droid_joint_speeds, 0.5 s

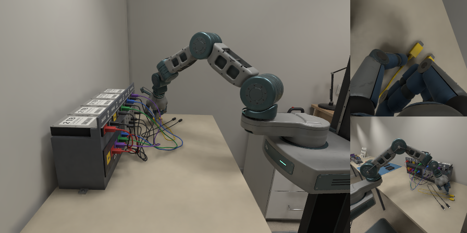R joints 7 36 51 79 17 23 113, 582 -482 38, 12 -48 -87, -97 -24 -1, 12, tips 0 -16 158, -23 0 95, 0 15 158, 16 0 125. Torso joints 574. Base. Camera 574 665 434, -9 -94 -33, -100 8 3

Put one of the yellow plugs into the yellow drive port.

[0.08, -0.07, 0.17, -0.15, 0.00, -0.01, 0.02, 0.91, 0.000, 0.000, 0.000, 0.000, 0.000, 0.000, 0.000, 0.005, 0.001, 0.000, 0.000, 0.000, 0.000, 0.000, 0.000, 0.000]
